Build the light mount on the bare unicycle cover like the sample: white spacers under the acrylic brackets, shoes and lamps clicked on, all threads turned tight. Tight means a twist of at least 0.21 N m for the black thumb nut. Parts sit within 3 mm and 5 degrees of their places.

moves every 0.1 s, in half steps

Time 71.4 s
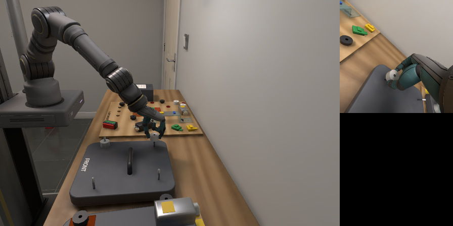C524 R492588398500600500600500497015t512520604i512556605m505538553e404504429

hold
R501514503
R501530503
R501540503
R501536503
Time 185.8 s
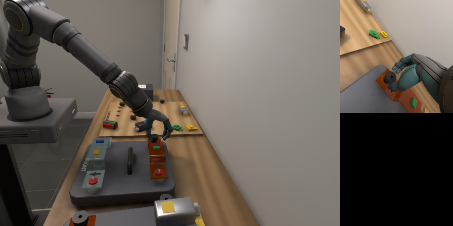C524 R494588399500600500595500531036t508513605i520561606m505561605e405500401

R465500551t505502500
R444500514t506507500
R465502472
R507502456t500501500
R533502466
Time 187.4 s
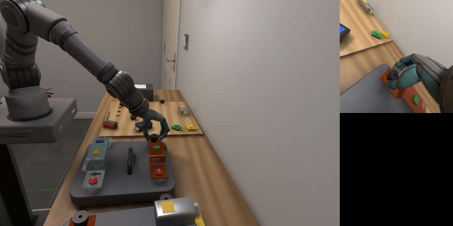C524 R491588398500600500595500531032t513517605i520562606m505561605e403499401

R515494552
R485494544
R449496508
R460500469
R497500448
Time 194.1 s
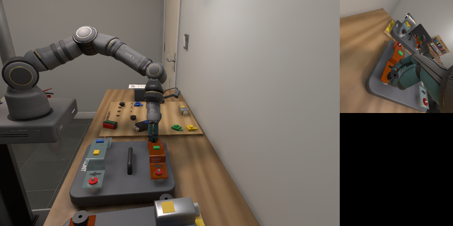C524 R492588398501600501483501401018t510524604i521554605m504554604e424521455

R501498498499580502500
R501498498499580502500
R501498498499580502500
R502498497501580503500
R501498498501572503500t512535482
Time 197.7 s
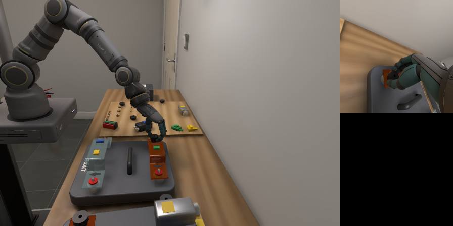C524 R492588398500600500581500441026t513520605i520559605m506558605e411497439

Rt500499500i500496500m499500500
Rt500499500i500496500m500501500
Ri500495500
Rt501512497i499496499m500494498
Rt502522493i498492497m499489496
Rt502520494m499491497
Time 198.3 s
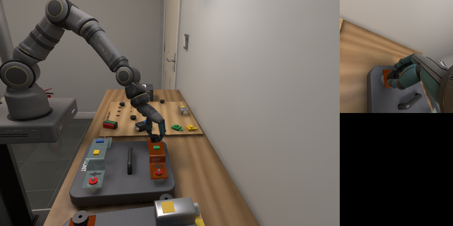C524 R492588398500600500580500440020t513522604i520555605m505556605e411497439

Rt502522493i498490497m500490497
Rt503525491i498489496m500489495
Ri498488496m500488495
hold
R501502498500518500500t503525490
R499502497500540500500
R501500498500562500500t503526490
R501500498500572500500t504529488i498486495m500486494
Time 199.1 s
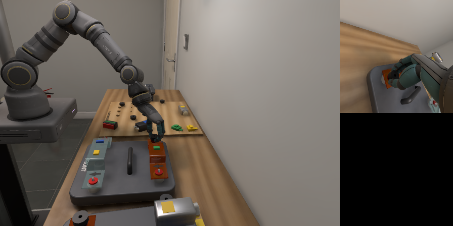C524 R492588398500600501565501424019t510523604i520554605m505555605e413500446

R501500498500576500500t506532485i498484494m500485493
R499500497498576499500t509534484i497484494m499483493
R499500497498576499500m498483492
R497500496499576502500t514534484
R497500496499560502500
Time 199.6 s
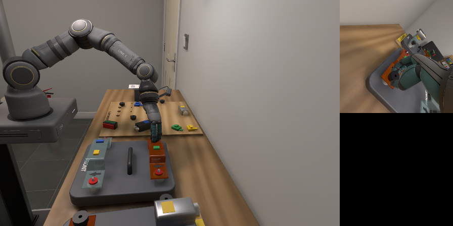C524 R492588398500600500517500401017t505524603i520553604m504555605e419514458

hold
hold
Rt516534483
hold
hold
R497498498502522501500
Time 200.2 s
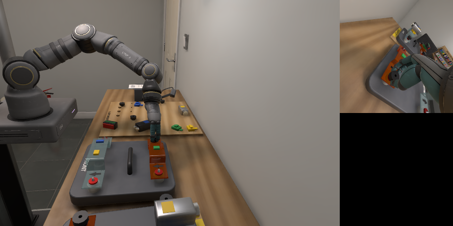C524 R492588398500600500507500400017t505525603i520553604m504555605e421517458

R497498498502540501500t517534483
R497500496502556501500
R497500496500558500500
R497500498500544500500t517534483i497483493
hold
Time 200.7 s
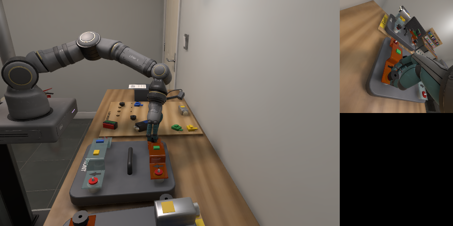C524 R492588398500600500476500403017t506524603i520553605m504555605e425524455

hold
Rt518535482
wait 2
R498500499t511519494i499491497m500491496
Rt499500500i500499500m500499500
R499502497t500499500i500501500m500501500
Rt501499500i499502500m500502500
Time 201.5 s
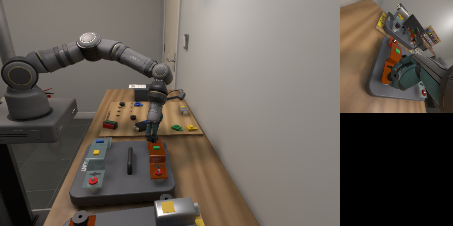C524 R492588397500600500472500404020t505522604i520554605m504556605e426525454

R500502500t502499500i499502500m500502500
R500494500t501498500i500503500m500503500
R498466503t504490500i500510500m500508500
R493440512500494500500t507487500i500513500m501510500
R479444541500482500500t506491500i500509500m501507500
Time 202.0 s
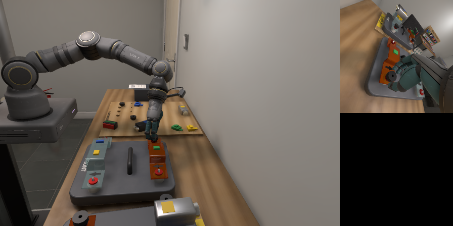C524 R491585398500600500472500404037t509514604i520564605m504564605e425523454

R464472576500466500500t503497500i500502500
R446496612500452500500m501500500
R436508636500442500500t501501501
R427510647500436500500t501501501
R425510651499434502500
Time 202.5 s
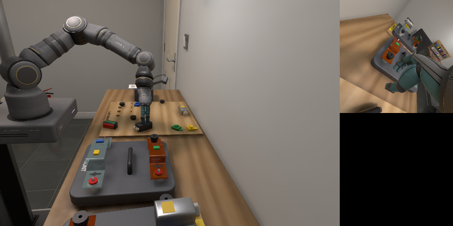C524 R481582420501600500505500400042t512511604i520566605m505566605e406510469

R425510651499434502500
R427510652501434503500
R427510652502434501500
R428512650502434501500
R428516650502434501500
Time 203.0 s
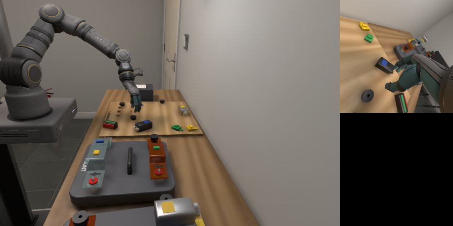C524 R466584451501600500550500413042t513512605i520566605m505566605e380501475

R427522652501434503500
R427526652499434502500
R428528650500434500500
R429530648500434500500
R432530643502436501500
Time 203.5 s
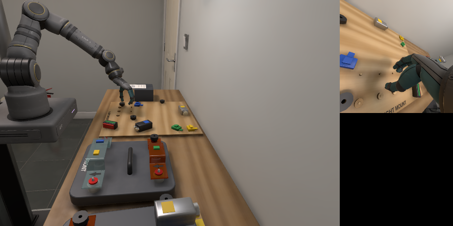C524 R450589483500600500584499446042t513512605i520566605m505566605e364499475

R444532617502448501500
R458532587502462501500
R478524547502478501500
R491512520
hold
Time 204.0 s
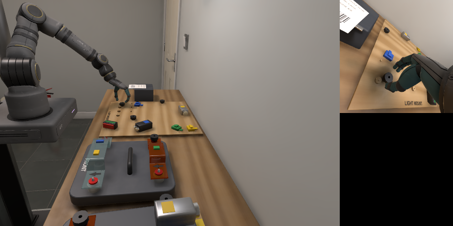C524 R442595501500600500596500470042t513512605i520566605m505566605e360502476

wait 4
R504498497
hold
hold
hold
R502512497t500503500i500498500m500498500
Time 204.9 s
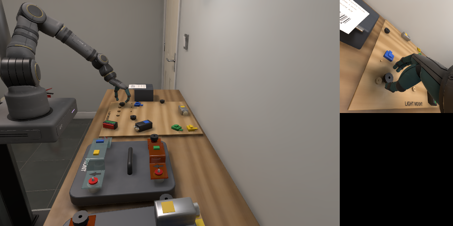C524 R442595501500600500596500471042t513512605i520566605m505566605e360501476

R500522496t500505500i500495500m500496500
R500528496m500496500
R501524498t500505500i500496500m500496500
R501516498t500505500i500496500m500496500
Ri500496500m500496500
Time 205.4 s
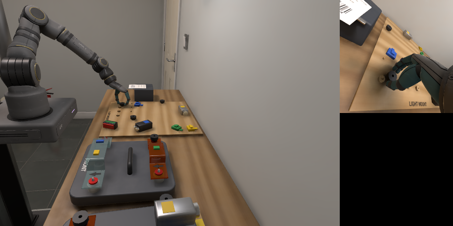C524 R442599500500600500596500471030t513518605i520561605m505561605e361504478

R501504498t500505500i500496500m500496500
Rt500505500i500496500m500496500
Rt500505499i500496500m500496500
Rt500500499i500501500m500496500
Rt500503499i500499500m500499500
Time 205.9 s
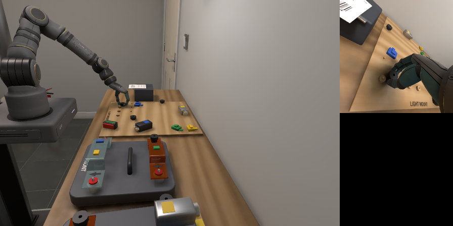C524 R442600500500600500596500471023t513521605i520557605m505556605e361504479

R501498498t501508498i500497499m500498499
R501492498t501511498i500495499
R502482497m500497499
R503458486500504500500t500508498
R504440468500510500500
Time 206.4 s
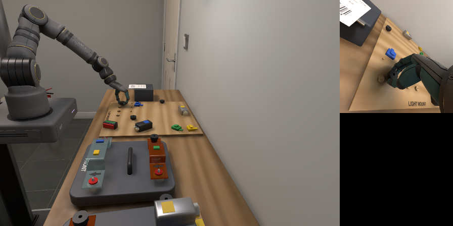C524 R442597500500600500595500470021t513523604i520557605m505556605e360503477

R506440428500522500500
R510458389500534500500
R512470356500544500500t501509498i499495499m500496498
R513472338499550502500t501510498i499494499m500495498
R513468333499552502500t501511497i499493498
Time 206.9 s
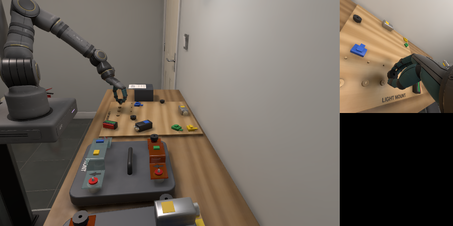C524 R444588478500600501586500449021t513523604i520557605m506556605e359495469

R513466329499554502500
R513466329498552499500
R513468329498554499500
R513474329498552499500
R513480329497554501500
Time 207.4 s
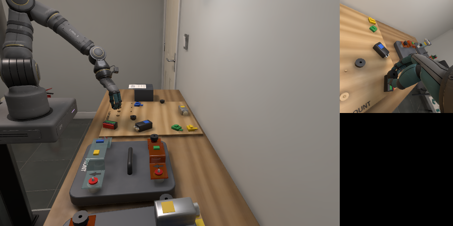C524 R446581444500600501561501421020t513523604i520557605m506556605e363491464

R513486329497554501500
R513490329497554501500
R515490330498552499500
R516490337498550499500
R512500364498542499500
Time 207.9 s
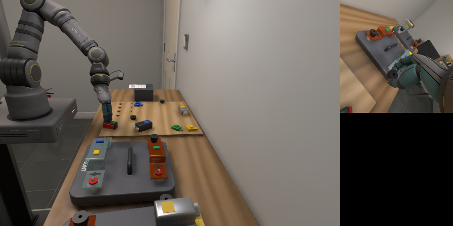C524 R449579409500600501528501404020t513523604i520557605m506556605e379491462

R508510399498530499500
R505514441498518499500
Rt502509498i499495499
R503504490500502500500t502507499m500497499
hold
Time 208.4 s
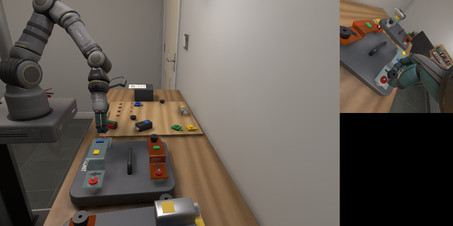C524 R450581396500600500513500401021t513523604i520557605m506556605e389492460

Rt501508498i499495499
Rt500508498
R500506500
R498518503
R497528505
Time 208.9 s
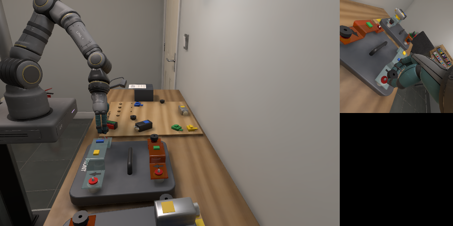C524 R450582396500600500514500401021t514523604i520557605m506556605e390492460

R498530503
R499526502
R501520498
R501514498
hold
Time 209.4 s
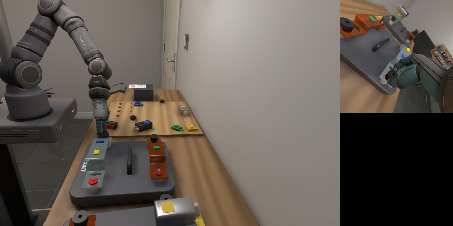C524 R450587396500600500514500401021t513523604i520557605m506556605e393494461

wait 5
R500502500
hold
hold
hold
R502500501500544500500t500510498i499494499m499496499
R502500501500588500500t500512497i499494498e556546522
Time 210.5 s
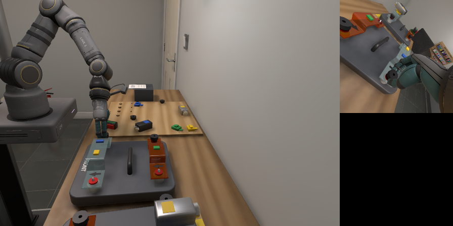C524 R449587396500600500504500400020t513523604i520557605m505556605e394495461

R503502502500624500500t500510498
R503502502500634500500t501508498i499495499m500497499
R502502501500636500500t502509498
R502502501502636501500t502511497i499494498m500496498
R503502499502636501500m500495498
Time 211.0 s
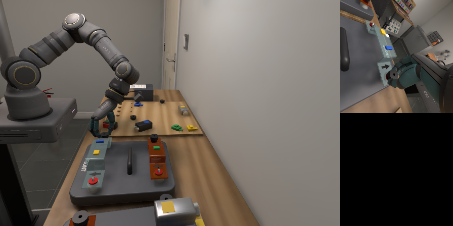C524 R450587397501600499427500432020t512523604i520557605m505556605e412509462

R503502499502630501500i499493498
R503500499502592501500
R500500500502550501500
R500500500
hold
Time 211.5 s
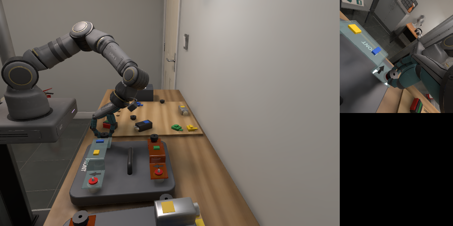C524 R450587397500600500401500486020t512524604i520557605m505556604e422515454

Rt501509498i499494499m500496499
Rt502511497
R491500483t501505499i500497499m500498499
R474500456t499500500i500500499m500499500
R487500445t500499500i500501500m500501500
R528500458i500504500m500502500
R546500496t502503499i500504500m500504500
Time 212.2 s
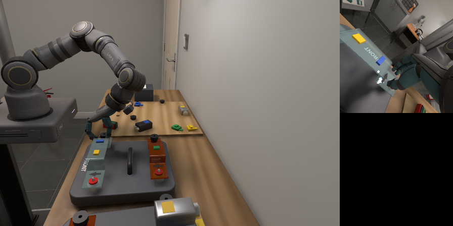C524 R449587390500600500401500486024t512520605i520558605m505556605e423516450

R526500535t501497499i500504500m500505500
R500500562t500496500
R497500579t500497500m500501500
R489500569
R457500540m499496500
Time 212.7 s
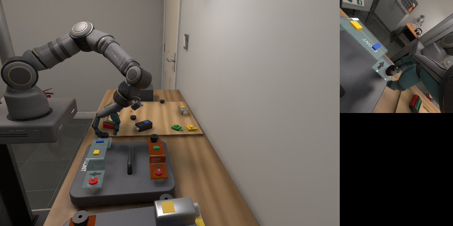C524 R452587401500600500401500486034t512518604i521567605m506562605e421515455

R445500499i499493500
R470500463i500497500m500499500
R500500438i500499500m500501500
R504500422i500501500
R513500432
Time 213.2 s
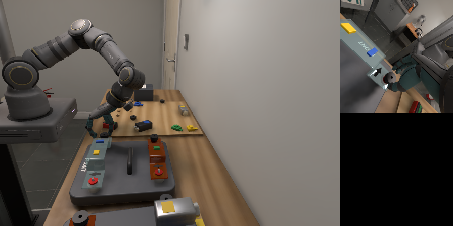C524 R448588395500600500401500486035t507513604i520561605m505561605e421514453

R542500457t506504500
R553500500t505506500
R530500537t502502500
R500500562t500501500
R498500577t499500500
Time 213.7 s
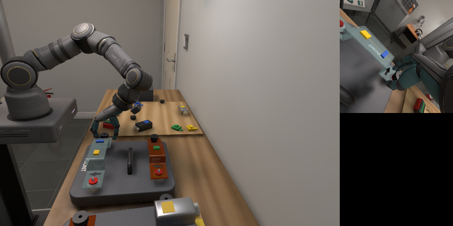C524 R453588394500600500401500486034t514518604i520562605m506566606e423516451

R489500569m499495499e473490544
R457500540
R445500499i499493500m500499500
R470500463
R498500437i500499500
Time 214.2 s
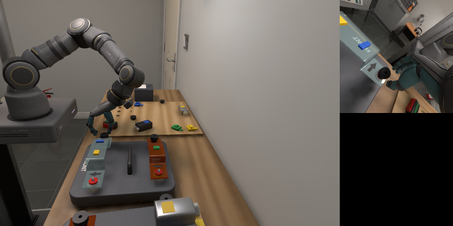C524 R446588400500600500401500486031t513517604i520561605m505561605e418513457

R504500424
R513500432
R542500457t506504500
R553500500t505506500
R530500537t501502500
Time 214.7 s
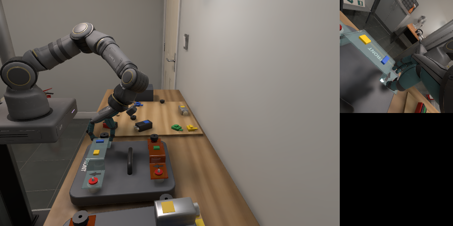C524 R452588390500600500401500486032t513517604i520561605m505561605e425517449

R500500562
R498500577
R489500569
R457500540m500496499
R445500499i499493499m500499500
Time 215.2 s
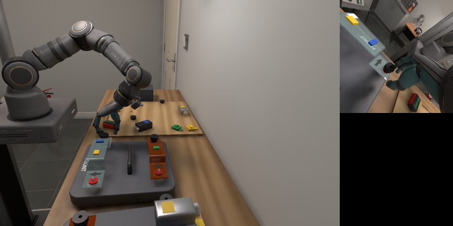C524 R451588402500600500401500486032t513517604i520563605m505562605e420514456

R471500461i500498500
R500500438
R504500424
R512500433t503500500
R541500459t506504500
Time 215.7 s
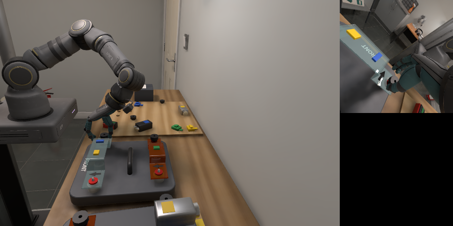C524 R447588392500600500401500486036t510512605i520561605m505561605e422514451

R555500501t504506500
R530500537t501502500
R501502560
R496500576
R489502569e475490545
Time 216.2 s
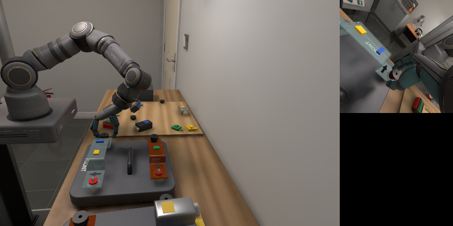C524 R452588397500600500401500486034t513517604i521564606m506565606e422515452

R457500540m499495499
R447500500i498493499m500499499
R470500463i499497500
R500500438i499500500m500501500
R504500424i500501500
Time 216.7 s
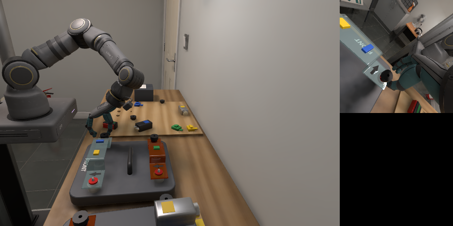C524 R447588398500600500401500486032t510516604i520561605m505561605e420513455

R513500432
R541500459t505504500
R550500501t503505500
R519502536t501502500
R485502544
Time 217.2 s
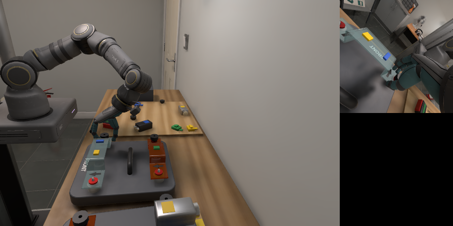C524 R453588392500600500401500486032t513517605i520562605m505563605e424517449

R474502534
R486500517t499500500
hold
hold
hold
hold
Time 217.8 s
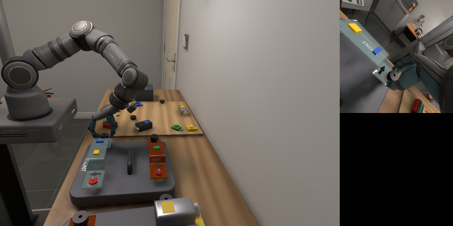C524 R450588396500600500401500486032t512517605i520562605m505562605e422515453

R484498471
R478496449
R508496452
R546498482
R538502521
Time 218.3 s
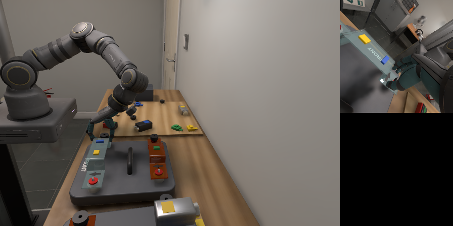C524 R452588390500600500401500486032t512517605i520562605m505562605e424516449

R501502544
R475502541
R478500527
hold
R497500501
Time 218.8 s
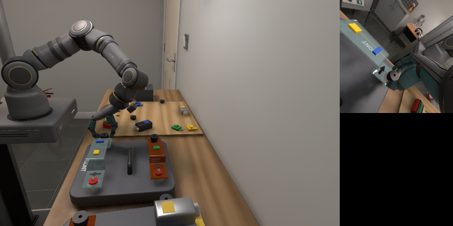C524 R450588396500600500401500486032t512517605i520562605m505562605e422515453

hold
hold
R501498498500494500500t500499500
R504498497500482500500
R504498497500444500500
R503500499500404500500
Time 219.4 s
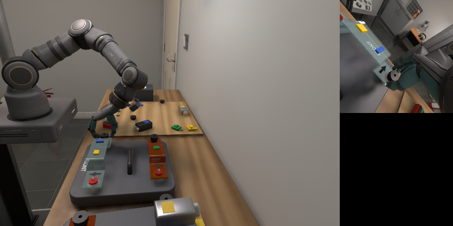C524 R450588396500600500403500476033t512516605i520562605m505562605e420514454

R500500500500372500500
R499500502500366500500e417448554
R499500502500402500500
R502500501500446500500
hold
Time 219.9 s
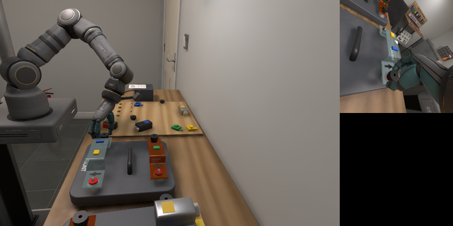C524 R450588396500600501447501415033t512516605i520562605m505562605e407505463

R501500498
hold
hold
R501500498498504499500t500506500i500495500m500495500
R501500498500508500500
Ri500495500m500495500
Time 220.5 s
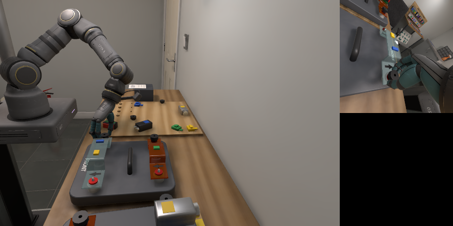C524 R450588396500600500446500416026t512520605i520558605m505558605e407505463

Rt500505500i500495500m500495500
Rt501500500i500495500m500495500
R499500497500508500500t501503499i500499499m500499499
R499500497500540500500t501510497i499497498m500497498
R501500498500580500500t501517495i499495498m500495497
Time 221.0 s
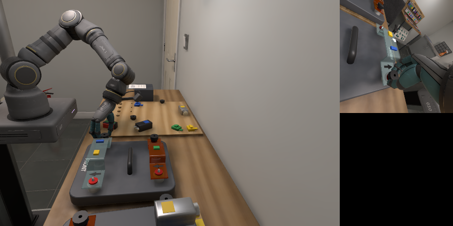C524 R450588396500600500436501423021t512521604i520555605m505556605e409506463

R501500498500612500500t502518495i499493499m500493498
R499498497500624500500
R498498499500628500500
R498500499502628501500i499493498m499493497
R498500499502630501500
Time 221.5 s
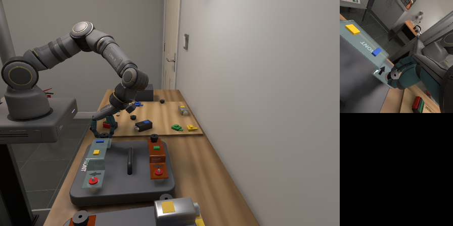C524 R450588396501600499400501500020t512523604i520554605m505555605e422516453

R498500499502630501500
R498498499502628501500
R498498499502622501500
R500498500500588500500
hold
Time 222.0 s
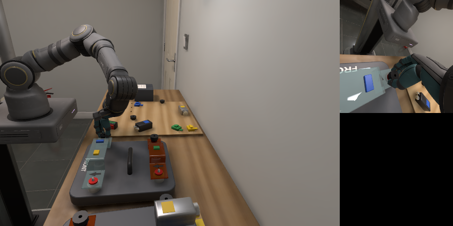C524 R450588396500600500431500573020t512523604i520554605m505556605e427518440

hold
Rt502511498i499496499m500495499
hold
Rt502511497
hold
hold
R497500501
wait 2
Rt503513497
Rt503515496i499495498
Rt503516495i499494498m500494497
Rt503517495m500493497
R500498500500498500500t502509498i500497499m500497499
